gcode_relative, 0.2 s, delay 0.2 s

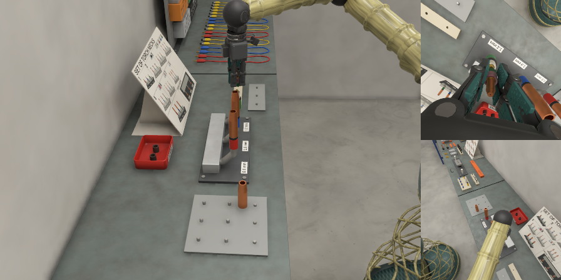R 691 -433 209, 0 0 -100, -15 99 0, 17. Base. Camera 825 869 879, -2 -82 -58, -100 6 -5

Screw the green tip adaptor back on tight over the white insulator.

G91 G1 X0.2 Y0.1 Z-0.7 A0.0 B0.0 C0.0 S0.1
